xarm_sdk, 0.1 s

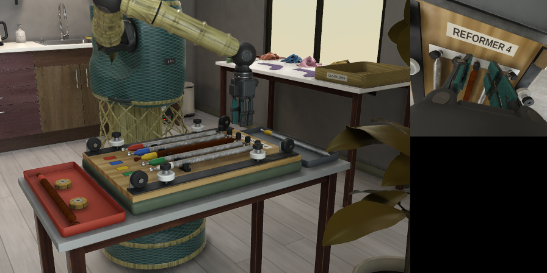R 755 -73 148, 0 -1 -100, 99 -11 0, 36. Base. Camera 1875 -1136 556, -75 60 -29, 62 78 -1
arm.set_servo_cartesian([754.5, -73.0, 147.8, -179.8, 0.3, 83.6])
arm.set_gripper_position(273)
base.move(0.0, 0.0, 0.0)

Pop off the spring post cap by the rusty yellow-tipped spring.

arm.set_servo_cartesian([753.9, -72.7, 126.5, -179.7, 0.5, 83.4])
